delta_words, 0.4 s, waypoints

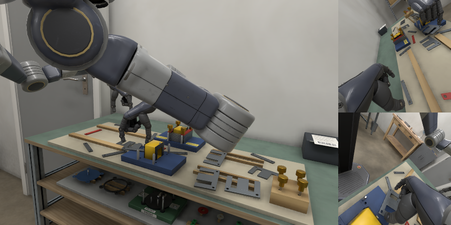R -102 261 696, 0 100 0, -99 0 17, 46, tips 15 5 124, 15 88 125, 6 44 74, -10 40 66, -22 39 59. L -210 239 1014, 0 100 0, -97 0 24, 45, tips 15 -6 124, 15 -88 125, 6 -43 75, -10 -40 66, -22 -39 60. Base. Camera 329, 1 23 97, 100 -4 0

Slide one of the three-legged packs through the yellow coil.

R down 18 tipaway 0 close 1t500500500m500500500r500500501l500500500 L right 0 open 1t500500500i500500500m499500500r500500500l500499500 B499500500
